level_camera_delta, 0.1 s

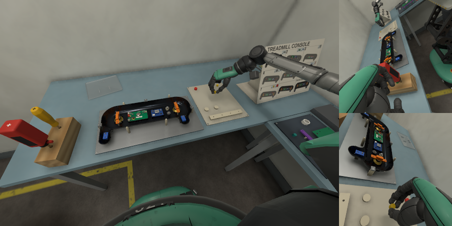R 250 419 480, 0 100 1, -96 0 27, 5, tips 15 36 124, 24 58 126, 6 56 125, -10 41 60, -22 40 54. L -522 293 96, 0 100 -1, -87 0 -49, 16, tips 17 -25 107, 17 -68 108, 6 -43 74, -10 -41 66, -21 -39 59. Base. Head -15 47. Camera 515, 2 79 62, 100 -2 0

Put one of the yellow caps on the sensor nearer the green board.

R449498478500500500495t501505498i499497499m500499499r500500500l500500500 L500500500500500500499t500500500i500500500m500500500r500500500l500500500
